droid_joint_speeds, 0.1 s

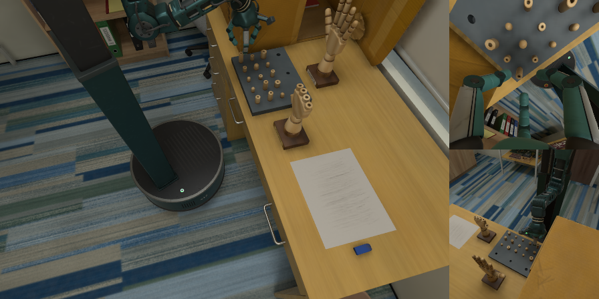R joints 24 -7 119 14 -74 160, 377 -101 875, 0 0 -100, -100 4 0, 51, tips 0 -34 153, 29 17 152, -29 17 152. Torso joints 753. Base. Camera -136 -719 1512, 26 41 -87, 81 -59 -3

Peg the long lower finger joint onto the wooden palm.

[-0.16, -0.04, -0.32, -0.07, 0.38, 0.08, 0.65, 0.000, 0.000, 0.000, 0.000, 0.000, 0.000, 0.000, 0.000, 0.000, 0.000, 0.000, 0.000, 0.00]
